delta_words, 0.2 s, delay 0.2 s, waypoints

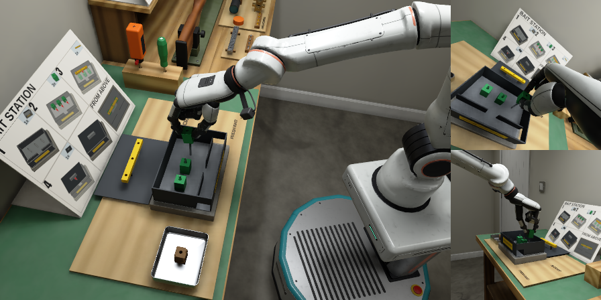R -42 704 622, -9 100 1, -98 -9 18, 3, tips 21 59 176, 22 102 177, 9 64 89, -15 61 79, -31 59 72. Base. Camera 852, 5 78 63, 100 -6 0

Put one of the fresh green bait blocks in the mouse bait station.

R right 3 down 3 tipaway 1 cw 1 tipleft 3 close 3t501510497i501491499m500499501r500500500l501500500 B501500500
